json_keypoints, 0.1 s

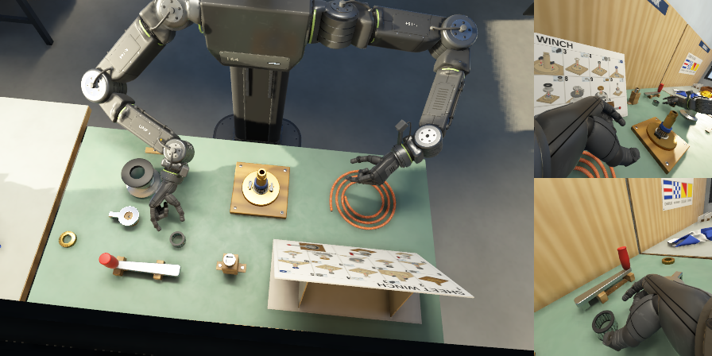R 559 -193 833, 71 40 -57, 50 -87 1, 37, tips 13 5 104, 12 73 105, 5 36 62, -8 34 56, -18 33 50. L 398 292 950, -21 -80 -57, -97 26 -1, 25, tips 13 -13 105, 13 -65 106, 6 -37 62, -8 -34 55, -18 -33 50. Camera 840 64 1819, -41 0 -91, -9 100 4
{"right": {"points": [473.7, -241.5, 901.6, 545.0, -168.3, 832.5, 573.3, -217.6, 832.9], "thumb": [12.9, 5.1, 104.5], "index": [12.1, 72.8, 105.5], "middle": [5.5, 36.5, 62.1], "ring": [-8.1, 33.8, 55.6], "little": [-17.6, 32.9, 50.2]}, "left": {"points": [422.6, 387.5, 1018.0, 375.6, 298.0, 949.6, 419.4, 286.3, 949.8], "thumb": [12.8, -13.2, 104.6], "index": [12.7, -65.5, 105.5], "middle": [5.5, -36.8, 62.0], "ring": [-8.0, -33.5, 55.4], "little": [-18.2, -32.7, 50.1]}}

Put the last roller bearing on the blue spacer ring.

{"right": {"points": [480.2, -236.4, 894.0, 551.6, -163.4, 825.0, 579.6, -212.3, 825.3], "thumb": [12.9, 5.0, 104.5], "index": [12.1, 73.0, 105.5], "middle": [5.5, 36.5, 62.2], "ring": [-8.2, 33.9, 54.9], "little": [-17.4, 32.9, 50.4]}, "left": {"points": [422.5, 387.6, 1018.1, 375.5, 298.1, 949.6, 419.5, 286.3, 949.9], "thumb": [12.9, -12.5, 104.5], "index": [12.8, -65.6, 105.5], "middle": [5.5, -36.8, 61.5], "little": [-18.1, -32.7, 50.2]}}
